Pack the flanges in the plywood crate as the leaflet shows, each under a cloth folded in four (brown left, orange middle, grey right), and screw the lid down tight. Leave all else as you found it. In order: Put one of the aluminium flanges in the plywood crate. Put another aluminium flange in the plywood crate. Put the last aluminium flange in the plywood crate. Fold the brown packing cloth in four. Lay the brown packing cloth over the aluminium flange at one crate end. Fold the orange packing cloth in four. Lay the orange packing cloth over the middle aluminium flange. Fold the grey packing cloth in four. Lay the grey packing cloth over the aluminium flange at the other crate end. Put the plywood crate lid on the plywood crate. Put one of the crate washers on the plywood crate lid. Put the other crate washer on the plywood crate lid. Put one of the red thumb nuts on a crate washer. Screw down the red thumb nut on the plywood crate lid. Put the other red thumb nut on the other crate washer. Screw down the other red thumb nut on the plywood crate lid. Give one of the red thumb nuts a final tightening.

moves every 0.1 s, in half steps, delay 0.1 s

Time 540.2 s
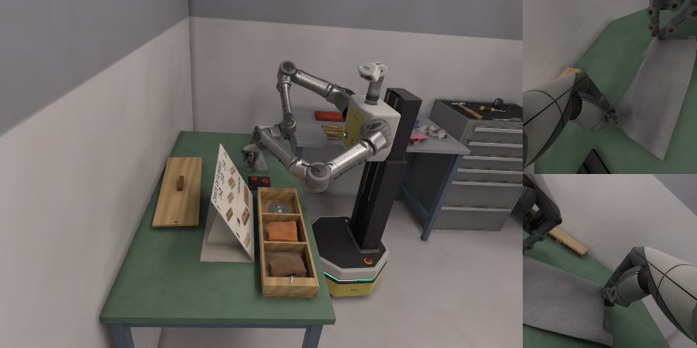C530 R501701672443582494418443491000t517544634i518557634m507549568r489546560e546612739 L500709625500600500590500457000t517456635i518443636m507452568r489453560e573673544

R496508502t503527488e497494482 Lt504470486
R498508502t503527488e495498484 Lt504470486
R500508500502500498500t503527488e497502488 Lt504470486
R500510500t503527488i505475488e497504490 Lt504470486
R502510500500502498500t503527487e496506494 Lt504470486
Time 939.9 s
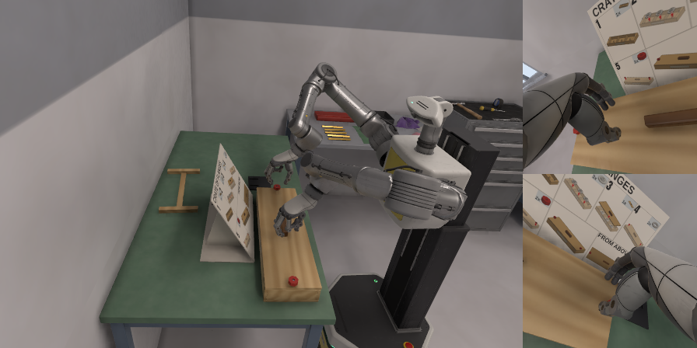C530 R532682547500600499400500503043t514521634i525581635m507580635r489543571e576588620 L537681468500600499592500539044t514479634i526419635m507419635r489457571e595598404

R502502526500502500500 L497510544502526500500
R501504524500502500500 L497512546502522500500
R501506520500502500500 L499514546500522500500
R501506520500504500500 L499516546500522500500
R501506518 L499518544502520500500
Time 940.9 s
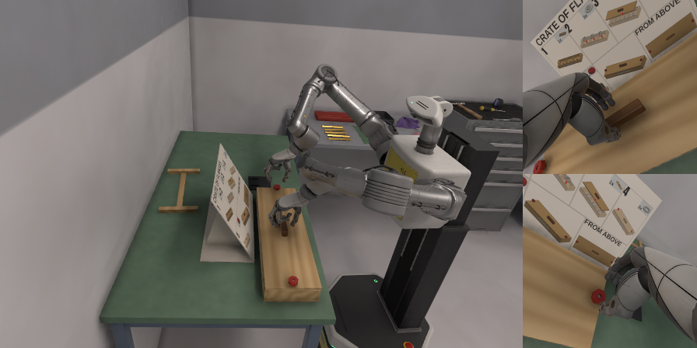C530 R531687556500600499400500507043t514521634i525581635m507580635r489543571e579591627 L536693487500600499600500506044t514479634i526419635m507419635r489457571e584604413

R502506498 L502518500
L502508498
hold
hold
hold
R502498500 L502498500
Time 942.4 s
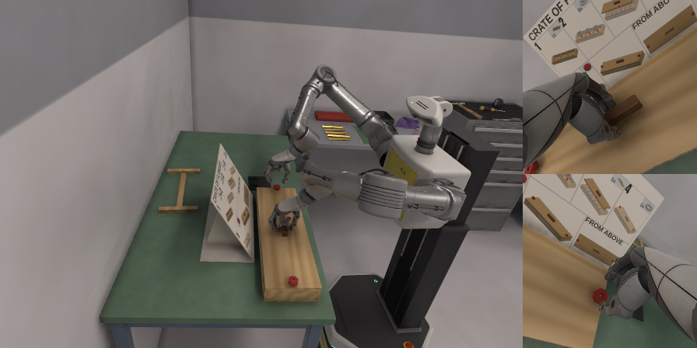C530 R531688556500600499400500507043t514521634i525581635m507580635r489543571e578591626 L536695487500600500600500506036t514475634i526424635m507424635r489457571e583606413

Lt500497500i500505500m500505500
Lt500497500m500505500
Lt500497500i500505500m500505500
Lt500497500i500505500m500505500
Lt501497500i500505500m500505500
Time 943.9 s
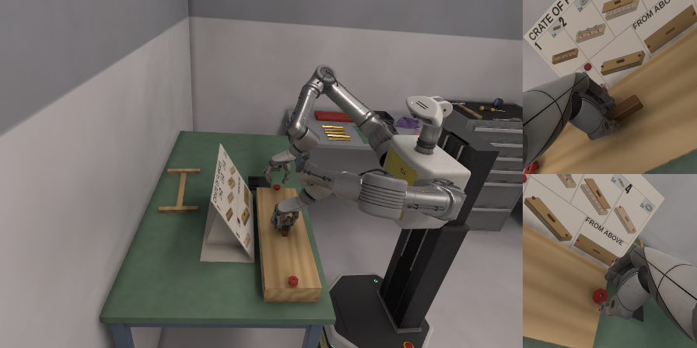C530 R531688556500600499400500507043t514521634i525581635m507580635r489543571e578591626 L536695487500600500600500507016t516466634i527435635m509434635r489456566e583606413

Lt504465484m496519491r500499497
Lt504465484r500499497
Lt504465484r500499497
Lt504465484
L504500500t504465484r500499498
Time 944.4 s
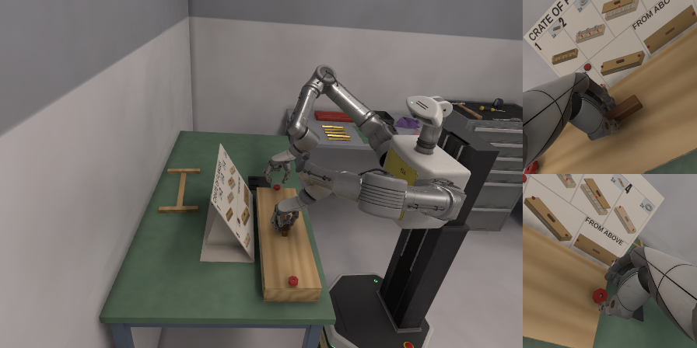C530 R531688556500600499400500507043t514521634i525581635m507580635r489543571e578591626 L536695487500600500600500506016t516466634i526435635m505434635r489455561e583606414

L504504500t504465484
L504506500t504465484r500498499
Lt504465484
L504506500t504465484
L504508500t503465484
Lt503465484
Lt503465484
Lt503465484
Lt503465484
Lt503465484
Lt503465484
Lt503465484
Lt503465484
Lt503465484
R502500500500498500500 Lt503465484
R502502500502496500500 Lt503465484
R502506500502494500500 Lt503465484
R502508500500494500500 Lt502465484
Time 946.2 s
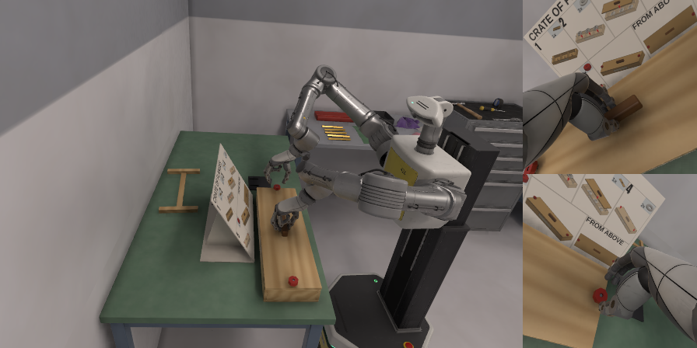C530 R531688556500600500400500505043t514521634i525581635m507580635r489543571e578592626 L536695487499600500600501506016t516466633i526435635m505434635r489453560e583606413

R504510500500492500500 Lt502465484i496521491m500519491
R504510500500492500500 Lt502465484
R502510500500492500500e498504498 Lt502465484
R502510500500492500500 Lt502465484
R502510498500492500500 Lt502465484
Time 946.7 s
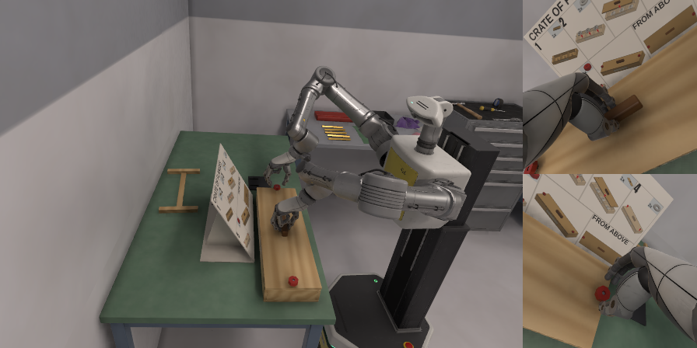C530 R531691556500600500400500497043t514521634i525581635m507580635r489543571e578593627 L535696487499600500600501506016t516466633i527435635m506435635r489453560e583606413

R502510500500492500500 Lt502465484
R502510500500492500500 Lt502465484
R502510500500492500500 Lt502465484
R502508500500492500500 Lt502465484
R502506500500494500500 Lt502465484
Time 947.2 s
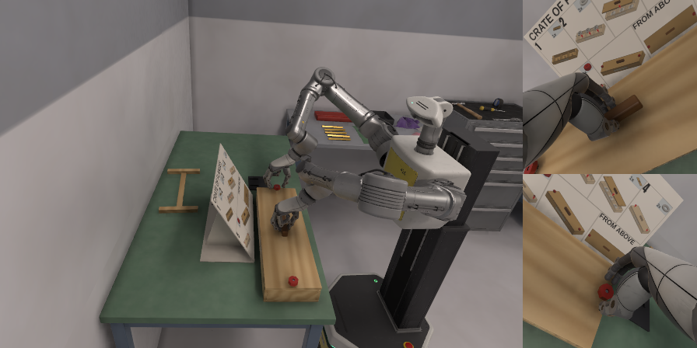C530 R531694556500600501401500490043t514521634i525581635m507580635r489543571e577595628 L535696487499600500600501506016t516467633i527435635m506435635r489453560e583606413

R502504500 Lt502465485m500518492
Lt502465485
Lt502465485
Lt502465484m498517492
Lt502465484
Lt502465484
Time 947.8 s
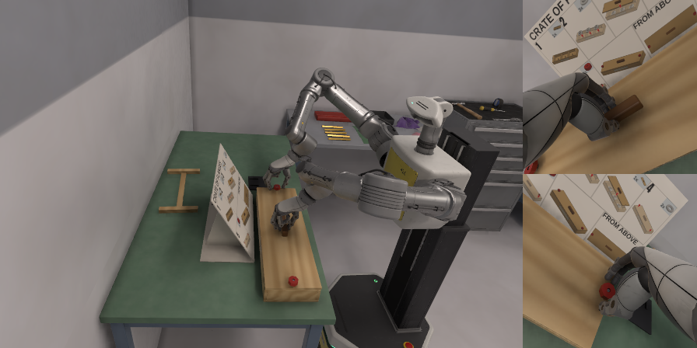C530 R531695556500600501401500488043t514521634i525581635m507580635r489543571e577595628 L535696487499600500600501507016t516467633i527435635m509435635r489453560e583606414

Lt502465484
Rt500503500i500497500m500497500 Lt502465484
Rt501504500i500495500m500495500 Lt502465484
Rt501504500m500495500 Lt502465484
Rt501504500i500495500m500495500 Lt503465484
Ri500495500m500495500 Lt503465484
Rt500503500i500495500m500495500 Lt503465484
Rt500503500i500495500m500495500 Lt503465484
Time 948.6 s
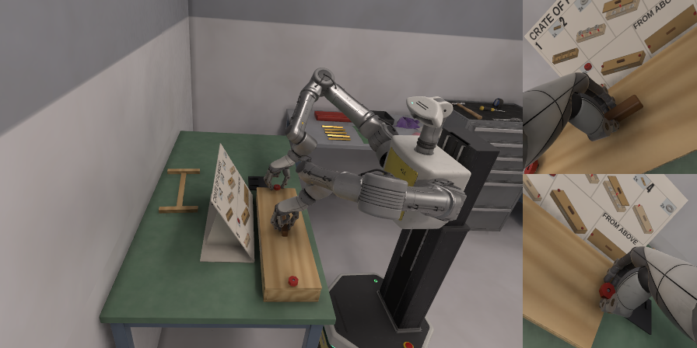C530 R531695556500600501401500488030t515527634i525573635m507572635r489543571e577595628 L535696487499600500600501507016t516467633i527435635m509435635r489453560e583606414

Rt501503500i500495500m500495500 Lt503465484
Rt500499500i500495500m500500499 Lt503465484
Rt501513497i499494498m500493497r500500499 Lt503465484
Rt503528491i498488495m499487494r500500497 Lt503465484
Rt503530490i498487495m499485494 Lt503465484
Rt502526491i498488496m499487495r500500497 Lt503465484
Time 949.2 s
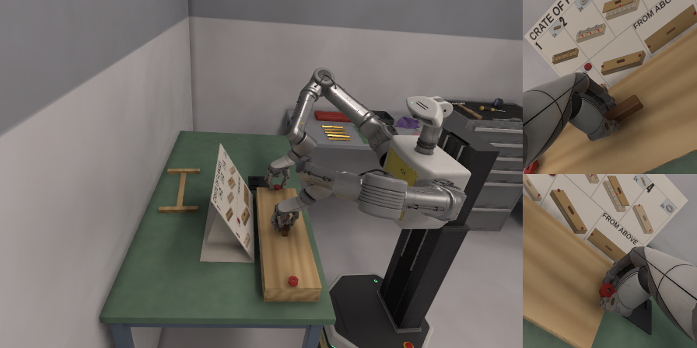C530 R531695556500600501401500488023t515530634i526568635m506569635r489543570e577595628 L535696487499600500600501507016t516467633i527435635m509435635r489453560e583606414

Rt502526491i498487496m500487495r500500497 Lt503465484
Rt502526491r500500497 Lt504465484
Rt502526492r500500497 Lt504465484
Rt502526492r500501497 Lt504465484
R502498500500502500500t502526491r500501497 Lt504465484
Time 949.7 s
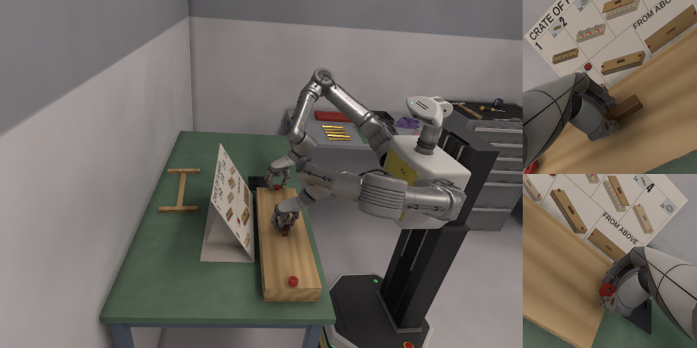C530 R532695556500600501401500488022t515530634i526568635m506569635r489544565e577595628 L535696487499600500600501507016t516467633i527435635m509435635r489453560e583606414

R502498500500508500500t502526491r500501497 Lt504465484
R502500500500512502500t502526491 Lt504464484
R502500500500514502500t502526491r500501498 Lt504464484
R502498500500514500500t502530489i497485495m499485494 Lt504464484
R500498500500514500500t503533487i497483494m499483493r500502499 Lt504465484
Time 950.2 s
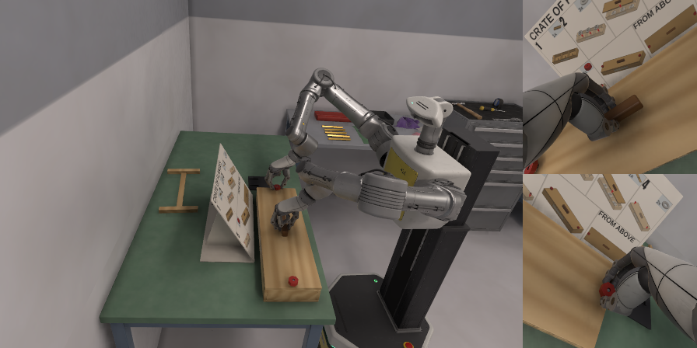C530 R532695556500600500400500497022t515530634i527568635m507569635r489545561e576595626 L535696487499600500600501507016t516466633i527435635m509435635r489453560e583606414

R500498500500514500500t504536485i496481493m499482492 Lt504464484
R502498500500516500500t504537484 Lt504464484
R502498498500516500500t504537484 Lt504464484
R502498498500516500500t503536485 Lt505464484
R502498498500512500500t503536485 Lt505464484
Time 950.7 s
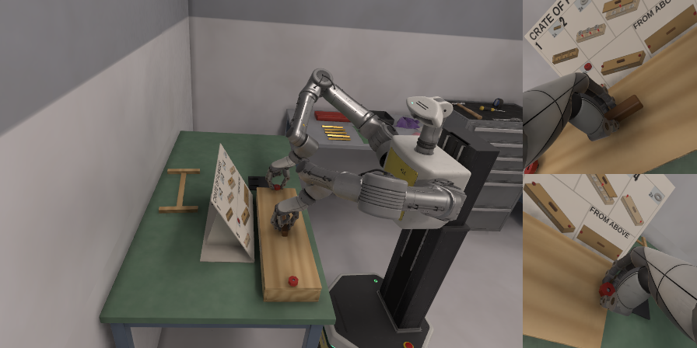C530 R532695556500600500400500509021t515531634i526568635m505567635r489547560e574595623 L535696487499600500600501507016t516466633i527435635m509435635r489453560e583606414

Rt503536485m501484493 Lt505464484
Rt503536485 Lt505464484
Rt503536485 Lt505464484
Rt503536484 Lt505464484
Rt503536484 Lt505464484
Rt503536485m498485493 Lt505464484
Rt503536485 Lt505464484
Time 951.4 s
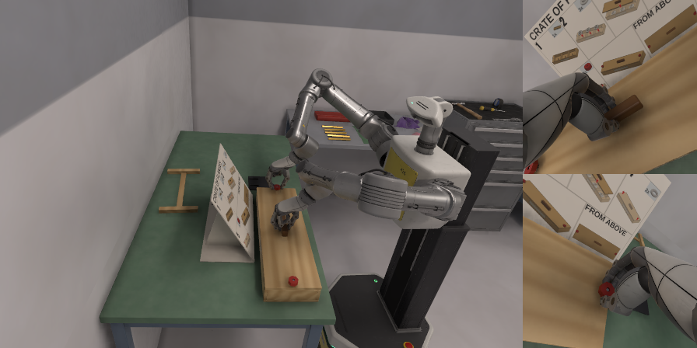C530 R532695556500600500401500512021t515531634i526569635m506567635r489547560e573595623 L535696487499600500600501507016t516466633i527435635m509435635r489453560e583606414

Rt503536485 Lt505464484i495521491
Rt503536485 Lt505464484
Rt503536485 Lt505464484
Rt503536484i496480492 Lt506464484
Rt503536484 Lt506464484
R500500498500506500500t503536484 Lt506464484
R500500498500510500500t503536484 Lt506464484
R500498498500514500500t503536484 Lt506464484
R502498498500516500500t503537484 Lt506464484
R502500496500516500500t503537484 Lt506464484
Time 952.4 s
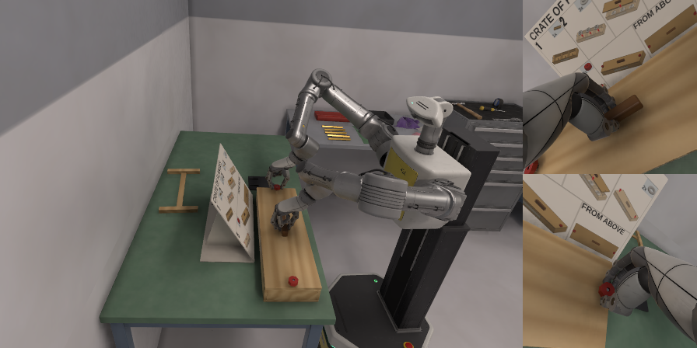C530 R532695556500600500402500520021t515530634i526568635m506567635r489547560e572595621 L535696487499600500600501507016t516466633i527435635m509435635r489453560e583606414

R500498496500516500500t503536484e490496475
R500498496500516500500t503536484
R500498496500516500500t503537484
R500498498500514500500t503537484
Rt503537484
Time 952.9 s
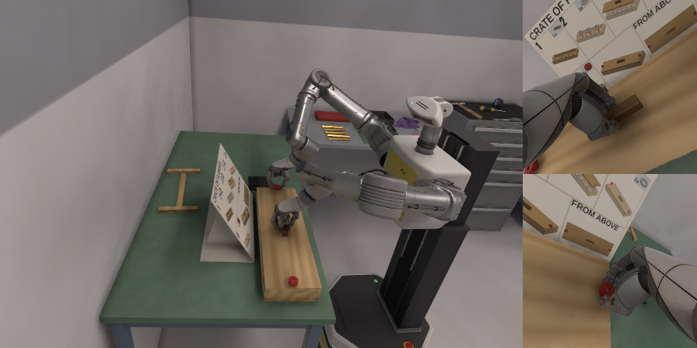C530 R532695556500600500405500531021t515530634i526568635m506567635r489547560e571594617 L535696487499600500600501507016t516466633i527435635m509435635r489453560e583606414

Rt503537484
Rt502537484
Rt502537484
Rt502537484
Rt502537485
Rt502537485
Rt502537484
R500498498500506500500t502537484
R500498498500512500500t502537484
R500498496500516500500t502537484
R500500496500516500500t502537485
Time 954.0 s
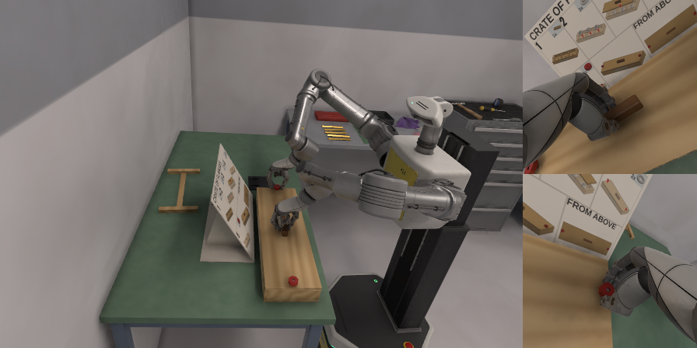C530 R532695556500600500407500536021t515530634i526568635m506567635r489547560e570594616 L535696487499600500600501507016t516466633i527435635m509435635r489453560e583606414

R500500496500516502500t502537485
R500498498500516502500t502537485
R500498498500518500500t502537484
R500500498500518500500t502537484
R500498498500514500500t502537484i497481493
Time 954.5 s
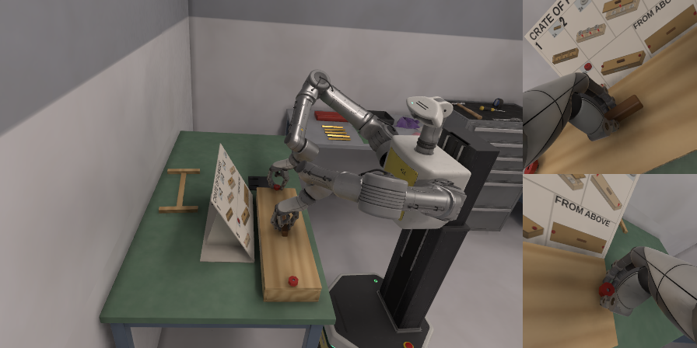C530 R532695556500600500412500547021t515530634i526568635m506567635r489547560e569595613 L535696487499600500600501507016t516466633i527435635m509435635r489453560e583606414

Rt502537484
Rt502537484
Rt502537484
Rt502537484
R500500496t502537484
Rt502537484m500486494
Rt502537484
Rt502537484 Lt509464483i494522490
R500498496500506500500t502537484
R500498496500512500500t502537484 Lt509464483
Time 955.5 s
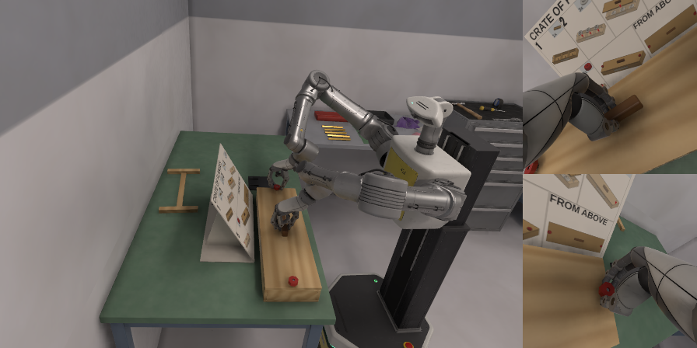C530 R532695556500600501413500550021t515530634i527568635m507567635r489547560e568595612 L536696487499600500600501507016t516466633i525435635m508435635r489453560e583606414

R500500496500516500500t502537484 Lt509464484i498521491m497518492
R500500496498518500500t502537484
R500498496498518500500t502537484 L504508500
R500498496500516500500t502537484
R498500496500516500500t502537484i495481492
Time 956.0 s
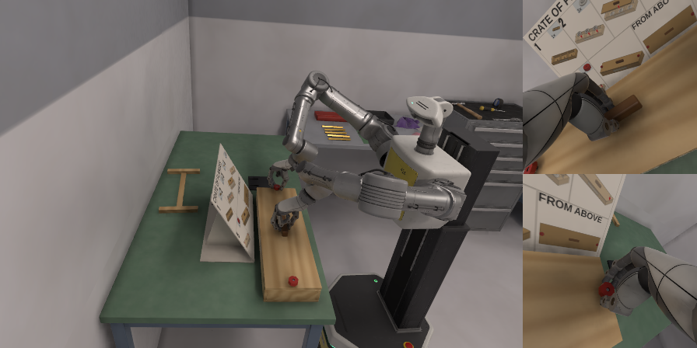C530 R532695556500600500419500559021t515530634i527568635m508568635r489547560e567595610 L536696487499600500600501506016t516466633i522435635m506435635r489453560e583606413

R498500496500518500500t502537484
R500498496500516500500t502537484
Rt502537484
Rt502537484 L504510498
Rt502537484
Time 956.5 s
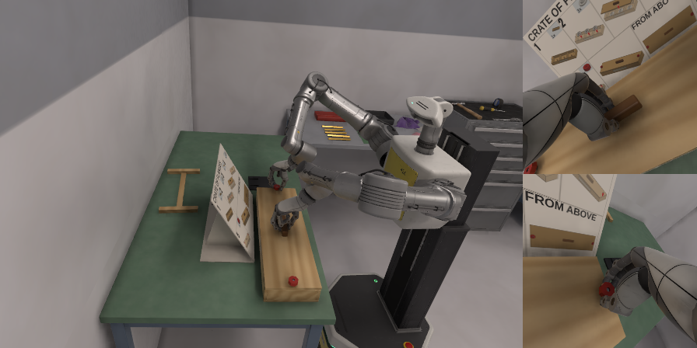C530 R532695556500600501425500566022t515530634i526568635m508568635r489547560e566596608 L536696487499600500600501506016t516466633i522435635m506435635r489453560e583606413

Rt502537484 L504508498
Rt502537484 Lt506465484
Rt502537484
Rt502537484 Lt506465484
Rt502537484 Lt506465484
R502498500500500500500t502537484 Lt505465484
Rt502537484i496481493 Lt505465484
Rt502537484 Lt505465484
Rt502537484 Lt505465484
Rt501524492i498488496m499490496 Lt504465484
Rt500504499i500498499m500498499 Lt504465484
Rt500499500i500501500m500501500 Lt504465484
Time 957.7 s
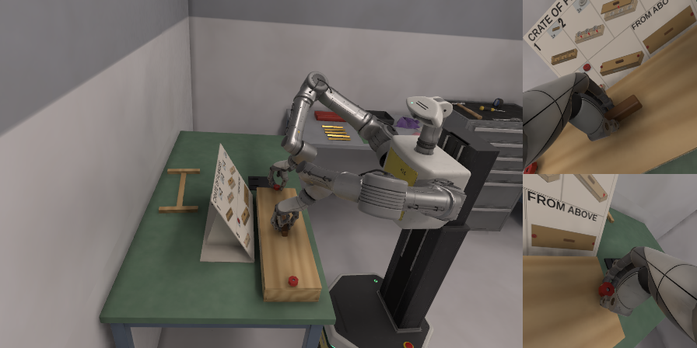C530 R532695556500600501423500564023t515529634i527568635m508569635r489547560e566595608 L535696487499600500600501506016t516466633i522435635m506435635r489453560e583606413

Lt504465484
Rt500500499i499501500m500501500 Lt503465484
Lt503465484
Rt500497500i500504500m500504500 Lt503465484i500521492
Rt499494501i500508500m500509500r500498504 Lt503465484
Ri499509500m499508500r500497507 Lt503465484i499520492
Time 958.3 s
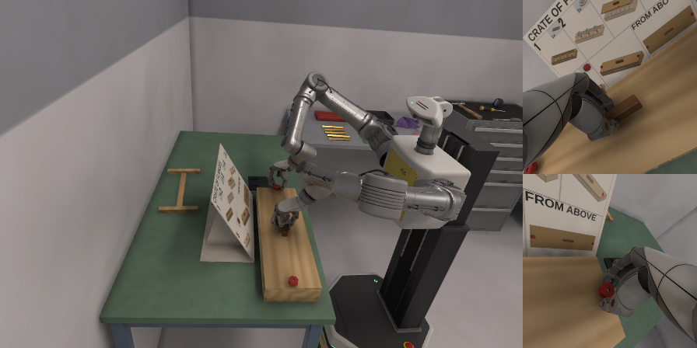C530 R532695556500600501424500566030t515526633i526572635m508573635r489547560e566596608 L535696487499600500600501506016t516466633i525435635m506435635r489453560e583606413

Rt500498500i499504500m499504500r500497507 Lt502465484
Rr500499506 Lt502465485
Rt500501500i500499500r500500504 Lt502465485
Rr500500503 Lt502465485
Lt502465485
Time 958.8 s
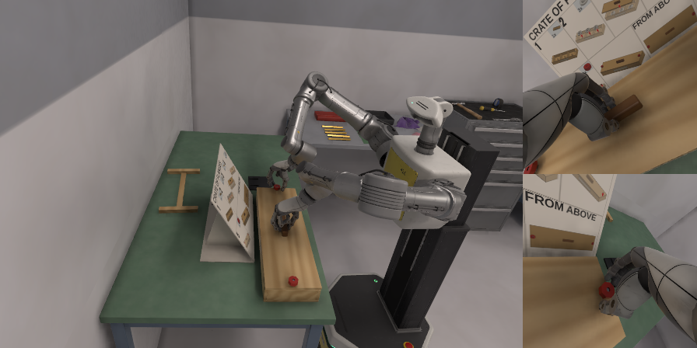C530 R532695556500600501425500566039t514523634i525578635m507579636r489544570e566596608 L536696487499600500600501506016t516466633i527435635m506434635r489453560e583606413

Lt502465485
Lt502465485
Lt502465485
R500500498500502500500 Lt502465485
R500500498500508502500 Lt502465485
R498500498498516502500 Lt502465485
R498500500498522500500 Lt502465485
R500500500500524500500 Lt502465485
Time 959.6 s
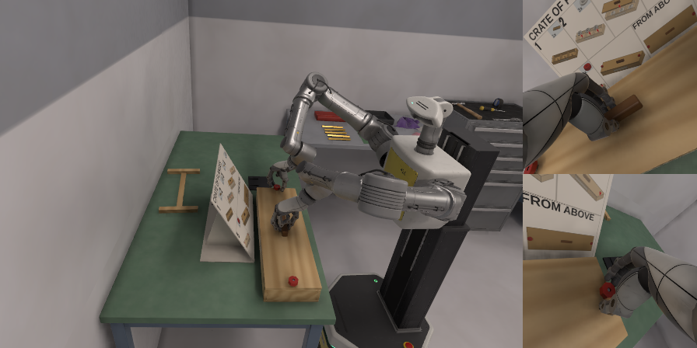C530 R531695556500600500430500572039t514523634i525578635m507579636r489543571e565596606 L536696487499600500600501506016t516466633i526435635m506434635r489453560e583606413

R502500500500526500500 Lt502465485
R500500500500524500500 Lt501465485
R500500500500518500500 Lt501465485
R500498500500510500500 Lt501465485
R502498500500504500500 Lt501465485
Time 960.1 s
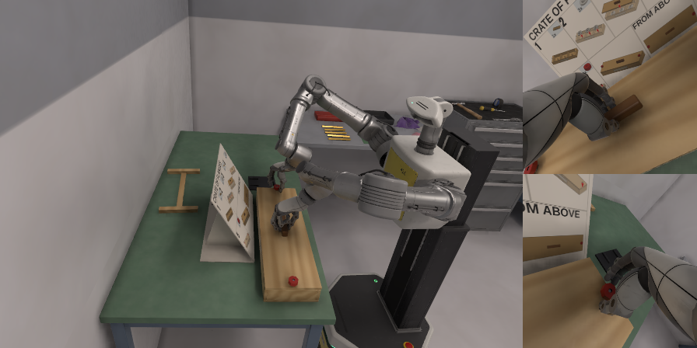C530 R531696556500600500446500584039t514523634i525578635m507578636r489543571e563598603 L536696487500600500600501506016t516466633i526435635m506435635r489453560e583606413

Lt501465485
Lt501465485
Lt501465485
Rt500503500i500498500m500497500 Lt501465484
Rt501505500i500496500m500495500 Lt501465484
Rt501505500i500496500m500495500 Lt501465484
Rt501505500i500495500m500495500 Lt501465485
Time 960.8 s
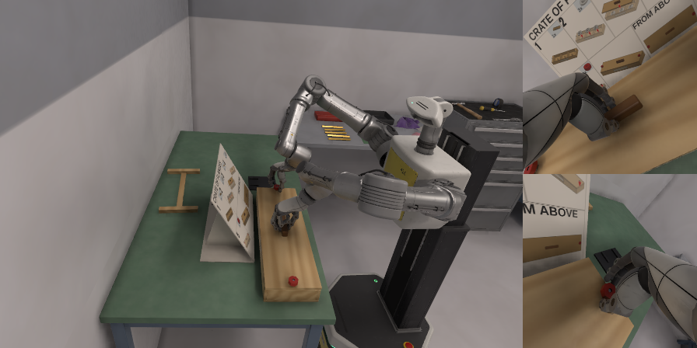C530 R531696556500600500447500585031t515527634i525575635m507574636r489543571e563598603 L536696487499600500600501506016t516466633i527435635m506434635r489453560e583606413

Rt501504500i500495500m500495500 Lt501465485
Rt500499500i500495500m500495500 Lt501465484
Rt500499500i500495500m500499500 Lt501465484
Ri500495500m500500499 Lt500465484i496521491
Ri500498500 Lt500465485
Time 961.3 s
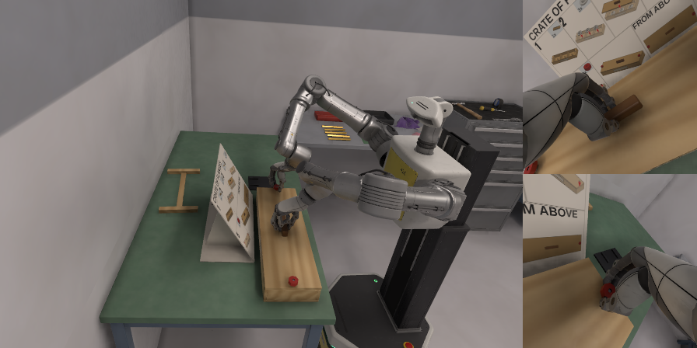C530 R531696556500600500447500585026t515527634i526568636m507572636r489543571e563598603 L536696487499600500600501506016t516466633i527435635m506435635r489453560e583606413

Rt501513497i499495498m500492497r500500499 Lt500465485
Rt502523493i498490496m499487495r500500497 Lt500465484
Rt502520494i499491497m499488496 Lt500465484
Rt502523493i498490497m499487496r500500497 Lt500465484
Rt502526491i498488496m500485494r500500497 Lt500465484
Rt503530489i498486495m500483493r500500497 Lt500465484m500517492
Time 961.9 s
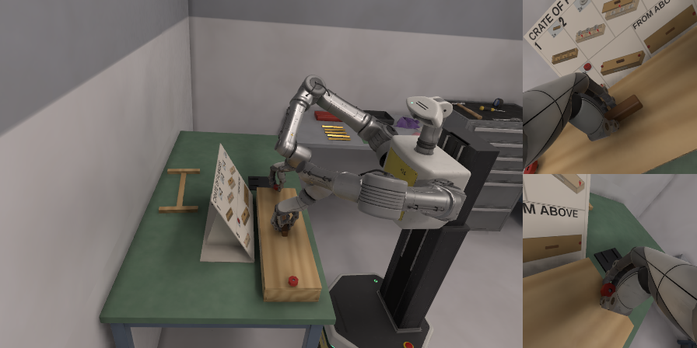C530 R531696556500600500447500585022t515530634i525567635m506570635r489544567e563598603 L535696487500600500600500507016t516467633i528435635m506435635r489453560e583606414

Rt503534487i498484494m499482492r500500497 Lt500465484
Rt504537484i497483493m499480491r500501497 Lt500465484
Rt504537485r500501497 Lt500465484
Rt504536485r500501497 Lt500465485i494521491
Rt504536485r500501498 Lt500465485
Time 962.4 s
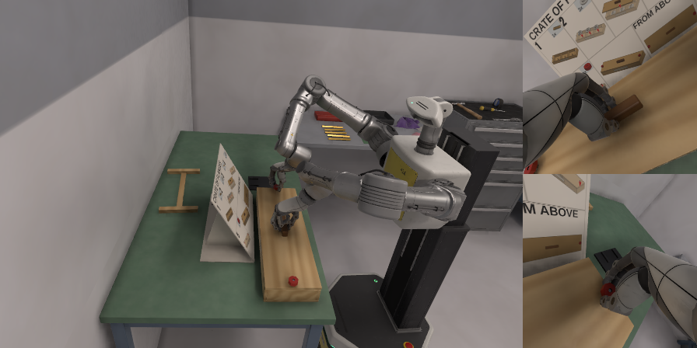C530 R531696556500600500447500585021t515531634i526566635m508570635r489545562e563598603 L535696487500600500600500507016t516466633i527435635m507435635r489453560e583606414

Rt504537485 Lt500465485
R502498500500502500500t504537485r500502499 Lt500465485
R502498500500508500500t504537484i497484494 Lt500465485
R502498500500512500500t504537484 Lt500465485
R502498500500512500500t504537484 Lt500465485
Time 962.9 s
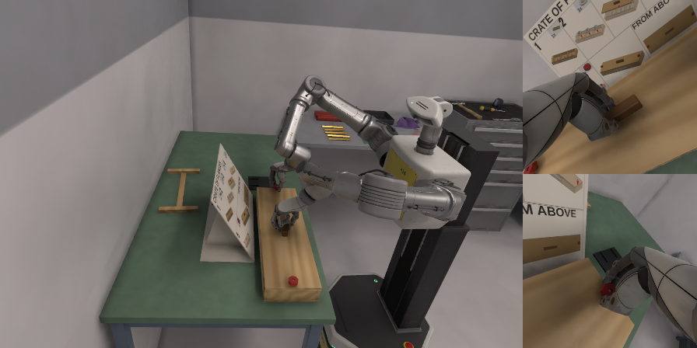C530 R531696556500600500451500587021t515530634i526566635m508570635r489547560e563598602 L536696487500600500600501506016t516466633i525435635m507435635r489453560e583606413

R502498500500512500500t504537485 Lt500465485
R502498500500514502500t504537484 Lt500465485
R502498500500514502500t504537484m497479490 Lt500465485
R502498500500514500500t504537484 Lt500465485
R502498500500514500500t504537484 Lt499466485
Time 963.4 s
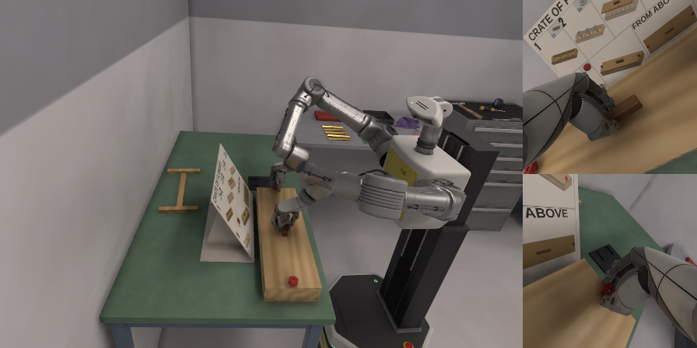C530 R531696556499600500460500592021t515531634i526566635m506570635r489547560e562599601 L536696487499600500600501506016t516466633i525435635m507435635r489453560e583606413

R500498500500516500500t504536485 Lt499466485
R500498500500514500500t504536484m501481491 Lt499466485
Rt503536484 Lt499466485
Rt503536484 Lt499466485
Rt503536485m499480491 Lt499466485
Rt503536485 Lt499466485
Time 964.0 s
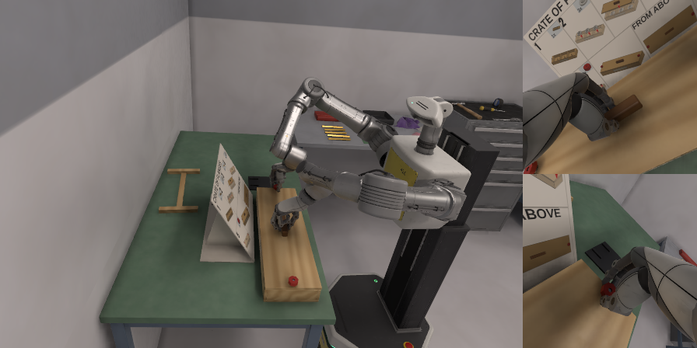C530 R531696556499600500466500594021t515531634i527566635m506570635r489547560e561600600 L536696487499600500600501506016t516466633i525435635m507435635r489453560e583606413

Rt503536485 Lt499466485
Rt503537485 Lt499466485
Rt503537485 Lt498466485
Rt503536485 Lt498466485
R502498500500506500500t503536485 Lt498466485
R502498500500510500500t503536485 Lt498466485
R500498500500514500500t503536485 Lt498466485
R500498500498516500500t503537485 Lt498466485
R502498500498516500500t503537485 Lt498466485
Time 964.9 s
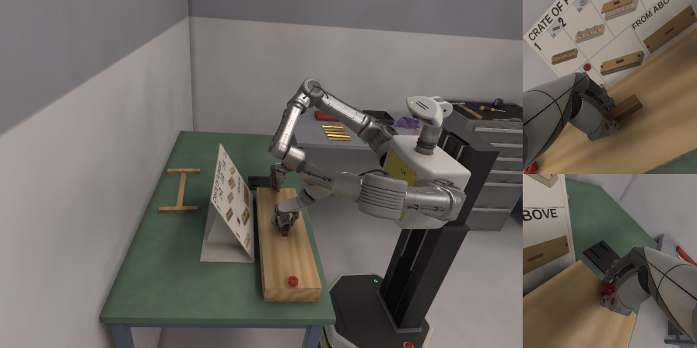C530 R531696556500600500472500596021t515531634i527566635m506570635r489547560e561601600 L536696487499600500600501506016t516466633i525435635m507435635r489453560e583606413

R502498500500516500500t503537484m499479490 Lt498466485
R504498500500516500500t503537484 Lt498466485
R504498500500516500500t503538484i496483494m500475489 Lt498465485
R506498500500514500500t503537484 Lt497465485
R506498500500514500500t503537484 Lt497465485
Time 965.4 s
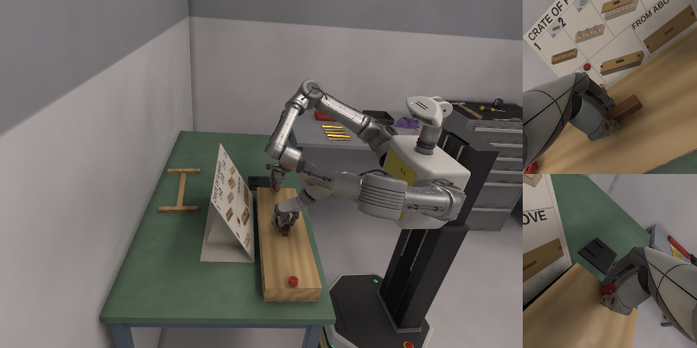C530 R531696556499600500485500599020t515532634i527564635m511571636r489547560e560602599 L536696487500600500600500506016t516467633i525435635m507435635r489453560e583606413

R504500500500510500500t503538484i496485494m495476489 Lt497465485
Rt503538484m493475488 Lt497465485i498520492
R506498498500502498500t503537484m493475488 Lt497465485m499517493
Rt503537484i498488495m495473487 Lt497465485
Rt503536484 Lt497465485
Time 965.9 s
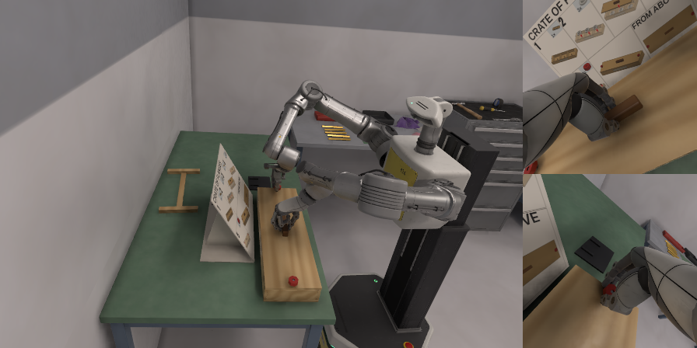C530 R531696556500600500490500599018t516533634i526562634m510572636r489547560e560602598 L536696487500600500600500506016t516467633i527435635m507435635r489453560e583606413

Rt503536484 Lt497465485
Rt504536484 Lt497465484
Rt504536484 Lt497465484
Rt504536484 Lt497465484
R502498500500500500500t504536484i497490496m494473486 L502508500t497465484
Rt504536484 Lt497464485i496519492m499516493
Rt504537484m494473486 Lt497464485
Rt504537484 Lt497465485
R502498500t504536484 Lt497465485
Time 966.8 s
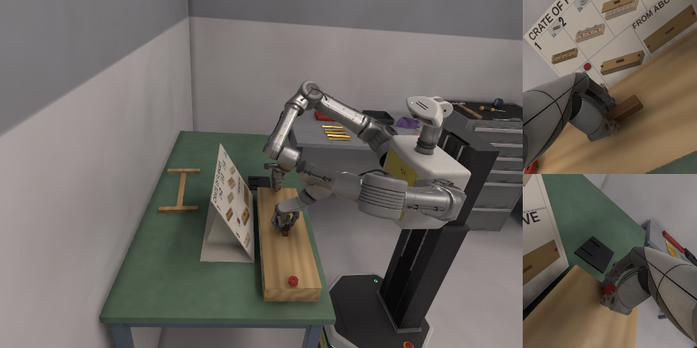C530 R530696556499600500489500599016t516533634i525560634m507571636r489547560e560602598 L536696487500600500600500507016t516467633i528436635m508435635r489453560e583606414

Rt504536484i499492497 Lt497464485
Rt504536484m504474487 Lt498464485
Rt503536484 Lt498464485
Rt502529489i498495498m505478490 Lt498464485
Rt501511497i499498499m505491497 Lt498464485
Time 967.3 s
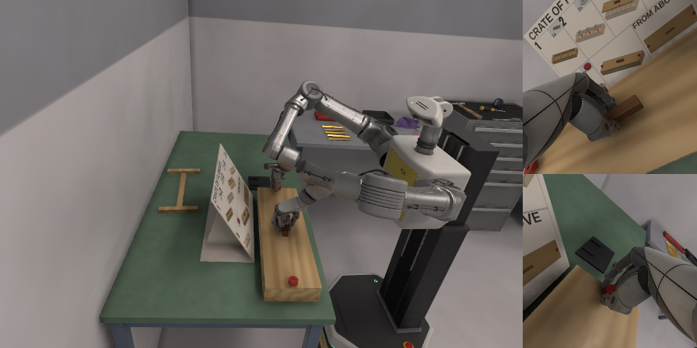C530 R530696556499600500489500599014t516534634i525559634m498569635r489547560e560602598 L536696487500600500600500507016t516467633i528436635m508435635r489453560e583606414

Rt500499500i500501500m502501500 Lt498464485
Lt498464485
Ri500501500m500501500 Lt498464485
Rt500500499i500501500 Lt498464485
Rt500498500i500503500m499502500 Lt498464485
Rt499494500i500510501m501506500r500499503 Lt498464485
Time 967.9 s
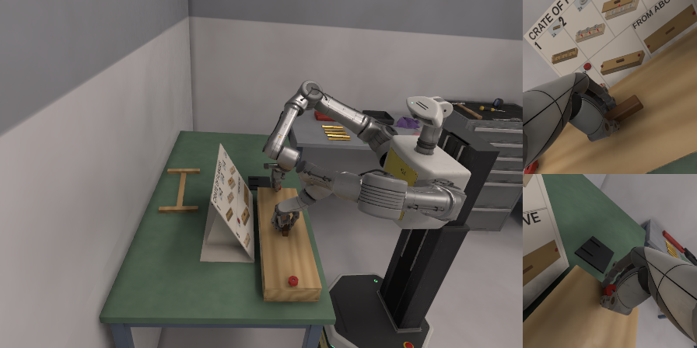C530 R530696556500600500490500599020t515531634i526561634m501573636r489547560e560602598 L536696487500600500600500507016t516467633i528436635m508435635r489453560e583606414

Rt499491500i501518501m503510499r500498506 Lt498464485
Rt498490500i501523500m503511499r500497507 Lt498464485
Rt499492500i500515500m504509499r500498507 Lt498464485
Ri499506500m503504500 Lt499464485i495519492
Ri499499501m503500500r500500503 Lt499464485
